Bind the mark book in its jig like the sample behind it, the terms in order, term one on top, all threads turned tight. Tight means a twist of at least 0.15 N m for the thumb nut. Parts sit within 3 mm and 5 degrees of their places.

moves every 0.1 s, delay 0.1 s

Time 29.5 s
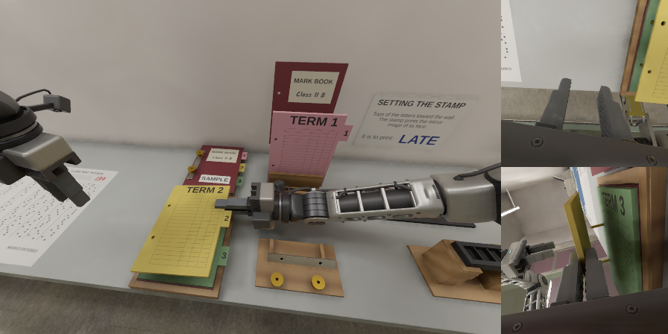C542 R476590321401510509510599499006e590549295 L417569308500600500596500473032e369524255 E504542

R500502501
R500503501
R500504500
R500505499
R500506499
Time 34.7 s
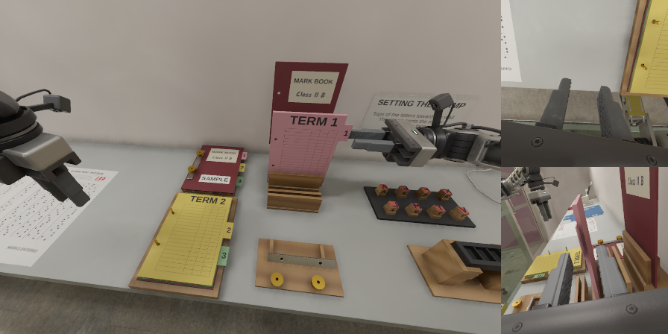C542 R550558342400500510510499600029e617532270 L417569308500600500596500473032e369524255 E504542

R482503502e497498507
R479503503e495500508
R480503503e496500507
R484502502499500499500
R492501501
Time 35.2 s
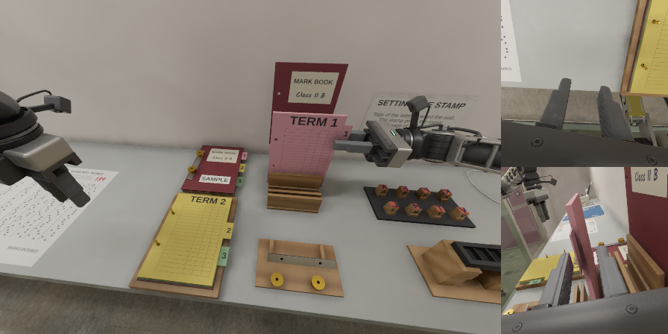C542 R540560343400500510510500600029e614532274 L417569308500600500596500473032e369524255 E504542

R498501500500500500500
hold
R500500500
R500499500500500500472
hold
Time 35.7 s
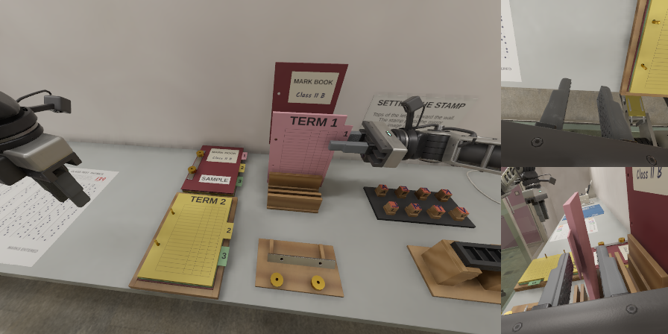C542 R539560343400500510510500600024e614532274 L417569308500600500596500473032e369524255 E504542

R500500500
hold
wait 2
R500492500
R500482500
R500468500
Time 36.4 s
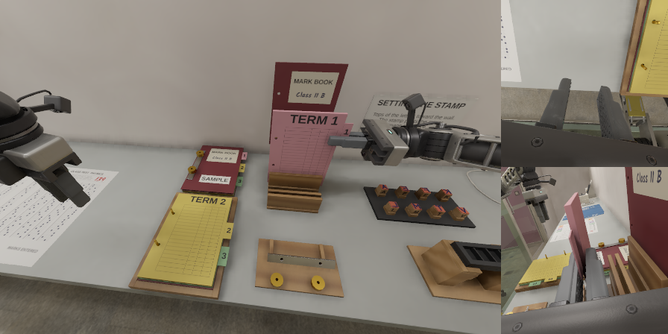C542 R539556343400501510510500600006e615531273 L417569307500600500596500473032e369524255 E504542

R500459500
R500464500
R500476500500500501500
R500489500
R500496500
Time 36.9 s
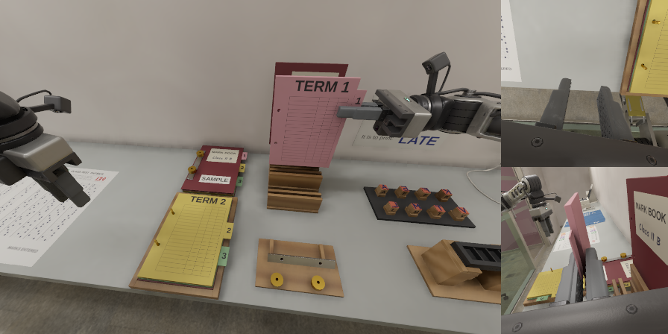C542 R539541343400501510510500600006e616526271 L417569308500600500596500473032e369524255 E504542

hold
hold
R497500494495500501500
R492500487489500502500
R486499477480500503500
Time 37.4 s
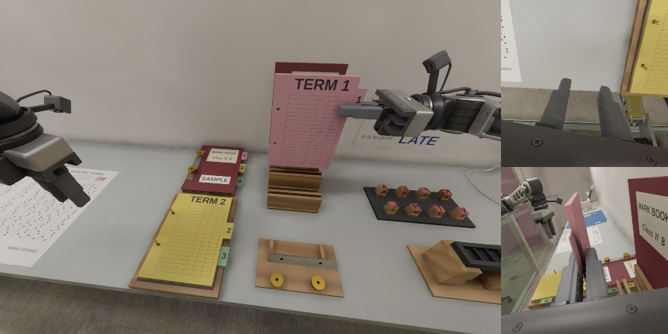C542 R538541341400500510510506599006e616525270 L417569307500600500596500473032e369524255 E504542

R480499468471500503500e508493483
R474502464465500503500e507490483
R468506464463500504500
R463513468463500504500
R458519474463500503500
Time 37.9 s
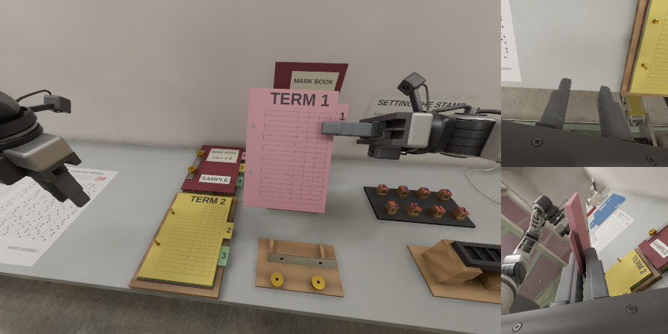C542 R524543324401500510509561579006e620522263 L417569308500600500596500473032e369524255 E504542

R453527482465501502500
R451534490469501501500
R451538497473501500500
R452540503476501499500
R452541505478501499500
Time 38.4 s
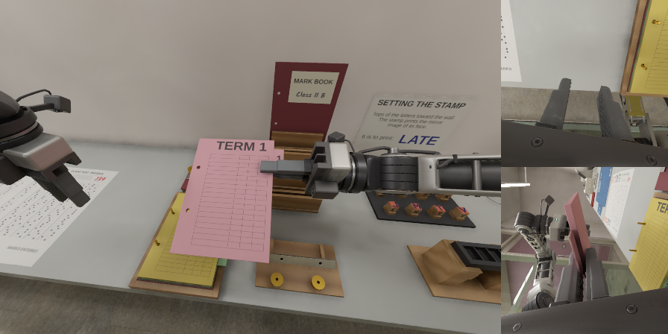C542 R498560317401506511509595530006e612527277 L417569308500600500596500473032e369524255 E504542

R453541505479501500500
R462540506483501500500
R472539507489501500500
R483535506495501500500
R492530505
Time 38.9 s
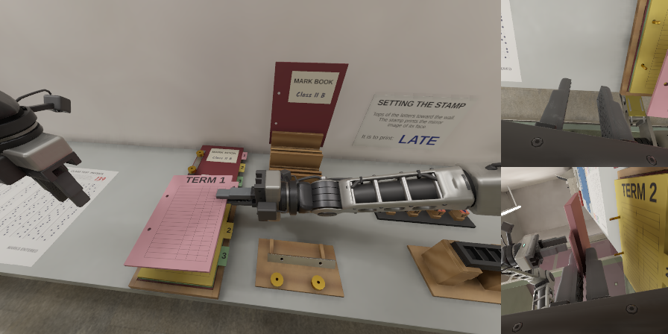C542 R478582320401510510510599499006e595543293 L417569308500600500596500473032e369524255 E504542

R498521504
R499513502
hold
R500501500
hold
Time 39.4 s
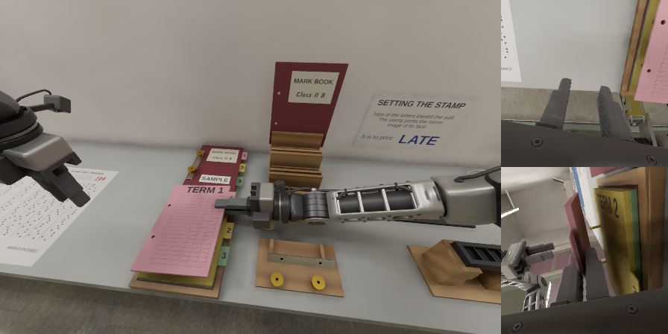C542 R477590321401511510511599499006e591550294 L417569308500600500596500473032e369524255 E504542

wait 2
R500501500499500500500
R500502499
R500504499
R500505500
R500506500
R500506500
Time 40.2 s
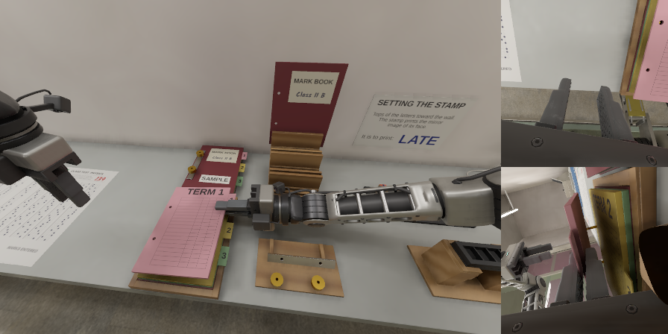C542 R477592321401511510511599499006e590551294 L417569308500600500596500473032e369524255 E504542

R500505500
R500503501
R500502501
R500502500499500499500
R500501498
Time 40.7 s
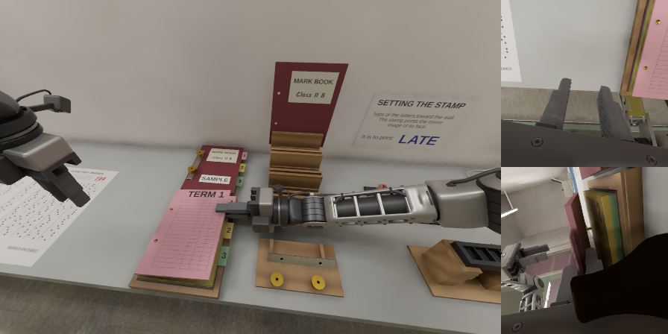C542 R477595321401511510511599499006e589552294 L417569308500600500596500473032e369524255 E504542

R500501499500500499500
R500502500500500499500
R500501501500500499500
hold
hold
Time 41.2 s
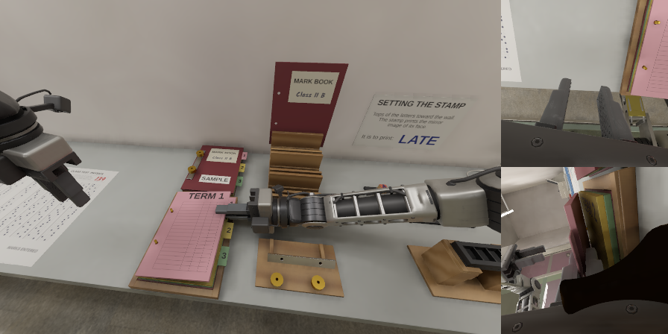C542 R477595321401514510514599498006e589551294 L417569308500600500596500473032e369524255 E504542

hold
R500500500500500500510
hold
hold
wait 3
R508500499
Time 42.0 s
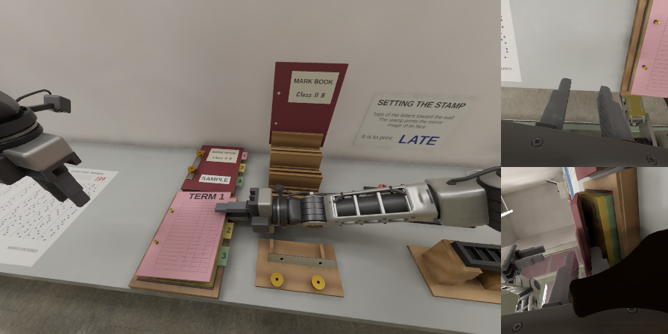C542 R476595321401514510514599498016e589551295 L417569308500600500596500473032e369524255 E504542

R517499498
R526498497
R531496496501499500500
R531484495505499500500e522478488
R528469494510499501500
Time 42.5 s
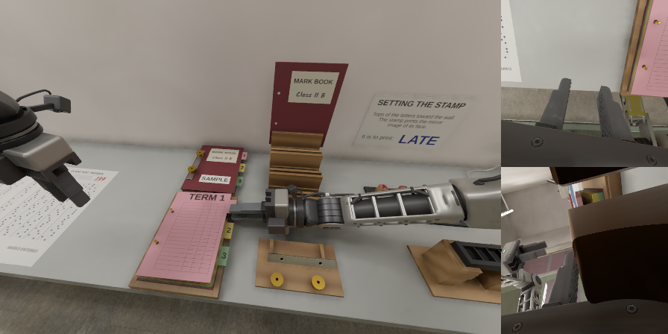C542 R487594320401514510514599499016e596547291 L417569308500600500596500473032e369524255 E504542

R527455492516498501500
R528446491520497501500
R531444492523498501500
R536446494525498500500
R542451496527497500500
